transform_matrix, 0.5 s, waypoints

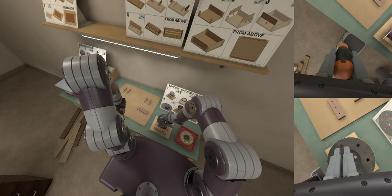R 402 66 208, 23 51 -83, 90 -43 -1, 8. L 251 346 364, 1 0 -100, 41 -91 0, 33. Base. Camera 9 33 972, 55 25 -80, 42 -91 0
right matrix: 0.358 0.904 0.234 0.402 0.747 -0.428 0.509 0.066 0.560 -0.008 -0.828 0.208; gripper: 0.008
left matrix: 0.913 0.407 0.006 0.251 0.407 -0.913 0.005 0.346 0.007 -0.002 -1.000 0.364; gripper: 0.033
base: 0.000 0.000 0.000

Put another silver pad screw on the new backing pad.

right matrix: 0.353 0.905 0.239 0.402 0.745 -0.426 0.513 0.066 0.566 -0.003 -0.825 0.194; gripper: 0.005
left matrix: 0.913 0.408 0.006 0.251 0.408 -0.913 0.006 0.346 0.008 -0.003 -1.000 0.365; gripper: 0.000
